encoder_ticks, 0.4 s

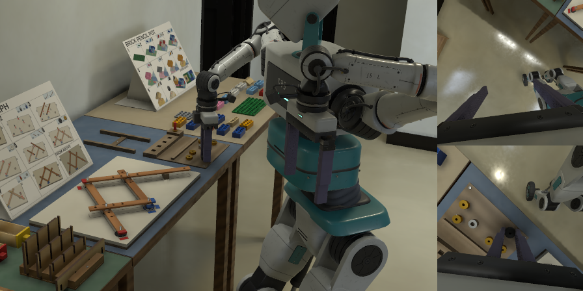R joints 85 114 -113 138 70 -70 -146, 198 -421 21, 0 0 -100, 12 99 0, 28. L joints 25 120 -2 119 126 -97 24, 282 403 321, 0 0 -100, 0 -100 0, 128. Torso joints 341. Base. Camera 924 1537 942, -34 -86 -39, -94 35 4
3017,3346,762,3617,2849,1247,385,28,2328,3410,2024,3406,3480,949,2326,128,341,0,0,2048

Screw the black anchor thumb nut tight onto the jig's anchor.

3019,3361,797,3630,2877,1219,375,0,2329,3410,2023,3406,3480,949,2326,128,341,0,0,2048
